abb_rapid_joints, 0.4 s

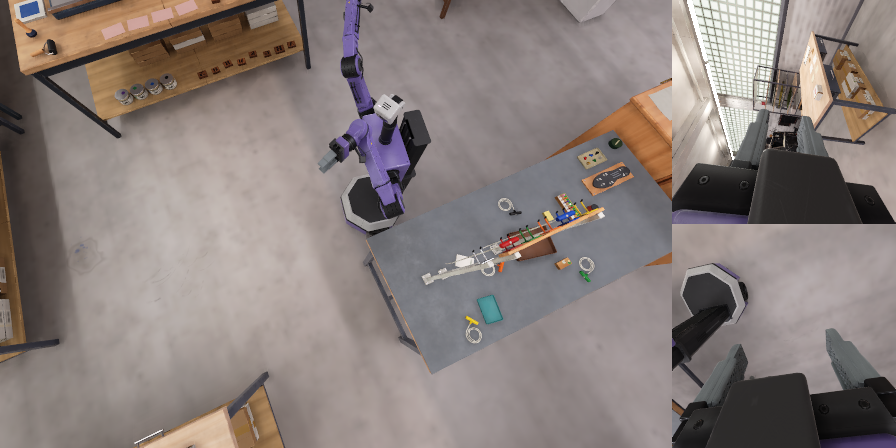R joints 159 7 -112 76 154 132 24, 79 -614 451, 0 0 -100, 0 -100 0, 94. L joints 159 39 87 101 -68 -138 27, 415 233 662, 85 53 -5, -4 -2 -100, 36. Torso joints 644. Base. Camera 474 731 1635, -6 -26 -96, -97 23 -1
T_ROB_R: MoveAbsJ [158.6,6.7,-111.9,76.2,154.4,132.4,24.0], vmax, fine, tool0;
T_ROB_R: g_MoveTo 94.0;
T_ROB_L: MoveAbsJ [159.1,38.9,87.1,100.9,-68.0,-138.2,27.4], vmax, fine, tool0;
T_ROB_L: g_MoveTo 36.4;
Set_torso [644.1];
Set_base [0.0,0.0,0.0];

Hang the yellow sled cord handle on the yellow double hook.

T_ROB_R: MoveAbsJ [158.6,6.5,-111.9,76.4,154.4,132.4,24.0], vmax, fine, tool0;
T_ROB_L: MoveAbsJ [159.0,39.1,87.1,101.0,-68.2,-138.1,27.3], vmax, fine, tool0;
Set_base [119.7,11.0,10.8];
